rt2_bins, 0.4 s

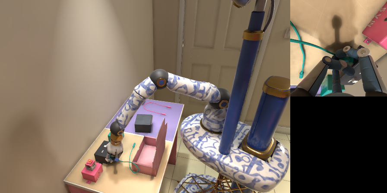R 431 448 27, 19 9 -98, 88 42 21, 16, tips 0 28 102, 9 -4 130, -8 -5 129. Base. Camera -244 846 892, 61 -61 -51, -73 -69 -4

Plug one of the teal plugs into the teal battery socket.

0 134 131 127 143 98 126 250 128 128 128 128 128 128 128 128 128 128 128 128
